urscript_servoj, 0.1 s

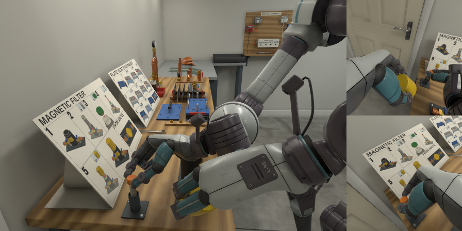R joints 65 0 -51 82 -31 -90 138, 880 94 110, 80 21 -56, 26 -96 1, 9, tips 21 36 153, 24 77 155, 9 54 88. L joints 129 65 -125 106 63 -18 86, 772 266 178, 12 -63 -77, -98 -18 0, 50, tips 22 -23 153, 30 -92 154, 5 -94 154. Torso joints 465. Base. Camera 900 554 457, -25 -89 -39, -96 28 -3
servoj([1.1300, -0.0057, -0.8912, 1.4226, -0.5354, -1.5640, 2.4139]) # right
rq_move(235) # right
set_thumb([0.021, 0.036, 0.153]) # right
set_index([0.024, 0.077, 0.155]) # right
set_middle([0.009, 0.054, 0.088]) # right
servoj([2.2510, 1.1328, -2.1797, 1.8564, 1.0971, -0.3058, 1.5028]) # left
rq_move(148) # left
set_thumb([0.022, -0.023, 0.153]) # left
set_index([0.030, -0.092, 0.154]) # left
set_middle([0.005, -0.094, 0.154]) # left
set_torso([0.465])
set_base([0.000, 0.000, 0.0000])

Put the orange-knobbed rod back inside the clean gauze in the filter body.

servoj([1.1427, -0.0100, -0.8762, 1.4522, -0.5307, -1.5912, 2.3800]) # right
rq_move(255) # right
set_thumb([0.022, 0.044, 0.151]) # right
set_index([0.024, 0.070, 0.153]) # right
set_middle([0.009, 0.054, 0.084]) # right
rq_move(180) # left
set_thumb([0.023, -0.043, 0.149]) # left
set_index([0.029, -0.081, 0.152]) # left
set_middle([0.006, -0.087, 0.152]) # left
